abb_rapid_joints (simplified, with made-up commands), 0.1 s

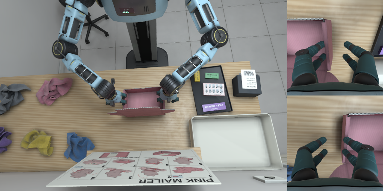R joints 62 32 -67 87 67 -94 -40, 512 -137 889, 0 3 -100, 1 100 3, 40, tips 19 -29 131, 19 27 131, -19 27 131, -19 -29 131. L joints 63 32 -68 87 67 -95 -41, 511 139 895, 0 0 -100, 2 100 0, 44, tips 19 29 131, 19 -32 132, -19 -31 132, -19 29 131. Torso joints 712. Base. Camera 745 79 1793, -27 -8 -96, 3 100 -9
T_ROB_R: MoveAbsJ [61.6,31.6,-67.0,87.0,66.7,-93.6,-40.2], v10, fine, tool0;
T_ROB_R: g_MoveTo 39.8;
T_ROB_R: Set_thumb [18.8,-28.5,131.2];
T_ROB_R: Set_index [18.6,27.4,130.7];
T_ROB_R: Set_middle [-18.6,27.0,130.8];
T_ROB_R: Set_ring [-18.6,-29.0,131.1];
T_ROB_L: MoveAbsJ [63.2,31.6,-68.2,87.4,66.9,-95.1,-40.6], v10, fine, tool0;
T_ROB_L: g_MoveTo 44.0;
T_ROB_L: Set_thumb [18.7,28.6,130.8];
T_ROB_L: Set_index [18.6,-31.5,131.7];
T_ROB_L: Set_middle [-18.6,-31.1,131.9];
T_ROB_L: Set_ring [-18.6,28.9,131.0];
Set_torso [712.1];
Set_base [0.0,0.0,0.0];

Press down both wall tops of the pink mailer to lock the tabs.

T_ROB_R: MoveAbsJ [61.4,30.9,-68.4,86.0,65.2,-93.7,-39.8], v60, fine, tool0;
T_ROB_R: g_MoveTo 24.0;
T_ROB_R: Set_thumb [18.8,-28.7,131.2];
T_ROB_R: Set_index [18.6,21.6,131.1];
T_ROB_R: Set_middle [-18.6,19.8,130.1];
T_ROB_R: Set_ring [-18.6,-29.4,131.2];
T_ROB_L: MoveAbsJ [63.8,32.3,-67.6,87.6,67.5,-96.1,-41.1], v40, fine, tool0;
T_ROB_L: g_MoveTo 30.0;
T_ROB_L: Set_index [18.6,-17.0,129.2];
T_ROB_L: Set_middle [-18.6,-20.5,129.6];
T_ROB_L: Set_ring [-18.6,28.9,131.1];
Set_base [0.0,0.1,0.0];
